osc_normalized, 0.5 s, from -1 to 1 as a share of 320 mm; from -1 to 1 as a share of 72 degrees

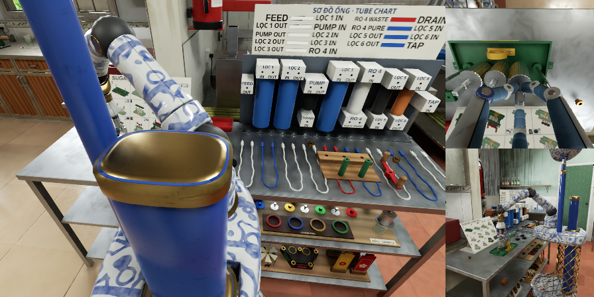R 405 449 135, 1 1 -100, 50 87 2, 5, tips 0 -10 145, 9 6 146, -9 6 147. Base. Camera -346 -79 649, 80 8 -59, 10 -99 0

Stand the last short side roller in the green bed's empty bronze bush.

[-0.005, 0.002, -0.024, -0.002, -0.012, 0.000, 0.81, 0.000, 0.000, 0.000, 0.007, -0.010, 0.004, -0.004, -0.004, 0.000, 0.000, 0.000, 0.000]
